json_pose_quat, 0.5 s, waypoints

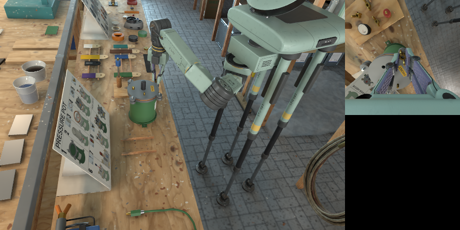R 578 -139 187, 1 0 -100, -71 71 0, 15. Base. Camera 1034 755 879, -40 -62 -67, -88 46 10
{"arm": {"position": [0.578, -0.139, 0.187], "rotation": [0.003, -0.382, 0.924, -0.001], "gripper": 0.015}, "base": [0.000, 0.000, 0.000]}

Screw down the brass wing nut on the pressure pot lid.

{"arm": {"rotation": [-0.001, 0.165, 0.986, 0.000], "gripper": 0.011}}
